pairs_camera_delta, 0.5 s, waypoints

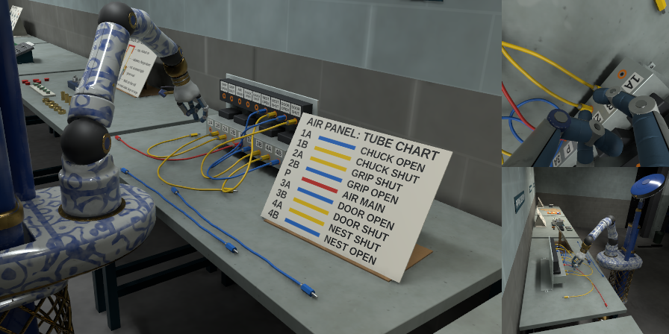R -188 -166 1760, 27 78 57, 69 -57 45, 28, tips 0 28 102, 17 9 146, -17 9 146. Base. Camera 609, 2 -93 -36

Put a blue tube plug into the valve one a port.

position x=+0 y=+0 z=+0 rotation rx=-0.1 ry=+0.0 rz=+0.1 grip=+1 thumb thumb_x=+0 thumb_y=+0 thumb_z=+0 index index_x=+0 index_y=+0 index_z=+0 middle middle_x=+0 middle_y=+0 middle_z=+0 | base forward=-3 left=+11 turn_left=+0.0
